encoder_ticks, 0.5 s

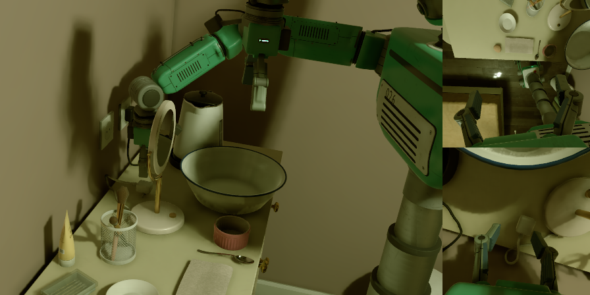R joints 96 20 43 56 -57 -61 32, 645 -305 81, -5 -3 -100, 14 99 -4, 58. L joints 151 17 45 98 -33 -74 48, 454 137 463, 0 0 -100, 0 -100 0, 116. Torso joints 399. Camera 601 1027 775, -10 -90 -42, -99 7 11
3138,2274,2539,2683,1401,1353,2413,58,3762,2239,2565,3159,1669,1206,2595,116,399

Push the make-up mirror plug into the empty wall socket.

3077,2216,2529,2593,1420,1356,2456,58,3762,2239,2565,3160,1669,1207,2595,116,400
